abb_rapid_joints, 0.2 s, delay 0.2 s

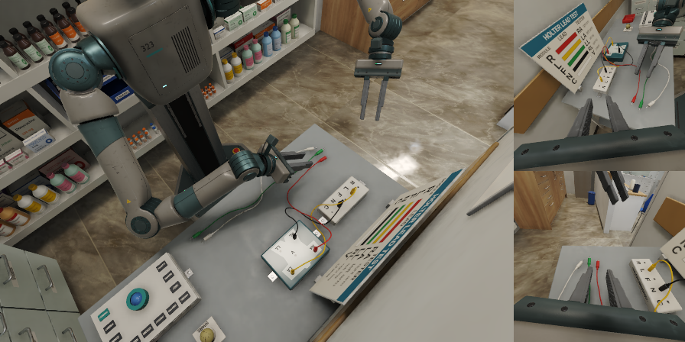R joints 39 19 -60 111 -127 58 -8, 522 151 82, 17 79 -59, 98 -21 0, 33. L joints 82 79 -95 110 -65 36 -53, 598 357 188, 45 -61 -65, -87 -47 -15, 32. Torso joints 731. Base. Camera 840 -233 874, -44 26 -86, 66 74 -11
T_ROB_R: MoveAbsJ [39.2,18.8,-59.7,111.3,-127.2,57.6,-8.0], vmax, fine, tool0;
T_ROB_R: g_MoveTo 32.9;
T_ROB_L: MoveAbsJ [82.2,79.3,-94.9,109.6,-65.1,35.6,-52.5], vmax, fine, tool0;
T_ROB_L: g_MoveTo 32.3;
Set_torso [731.0];
Set_base [0.0,0.0,0.0];

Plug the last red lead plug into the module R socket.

T_ROB_R: MoveAbsJ [38.1,15.0,-61.6,105.7,-129.2,55.0,-10.3], vmax, fine, tool0;
T_ROB_L: MoveAbsJ [77.4,85.4,-91.6,103.9,-46.3,36.8,-62.8], vmax, fine, tool0;
